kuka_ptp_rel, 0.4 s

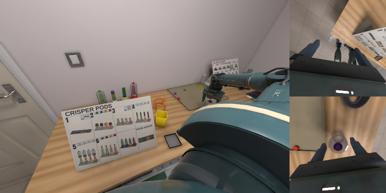R joints 57 104 -87 67 -81 62 60, 197 -773 118, -3 -19 -98, -99 11 1, 76. L joints 129 42 -111 89 118 -97 43, 472 236 385, 0 0 -100, 0 -100 0, 110. Torso joints 426. Base. Head -41 36. Camera 95 -58 570, 61 -53 -58, -66 -75 0

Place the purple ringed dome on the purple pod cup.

R: PTP_REL {A1 -1.03, A2 -1.95, A3 -2.94, A4 -1.72, A5 2.05, A6 -3.51, A7 -0.45}
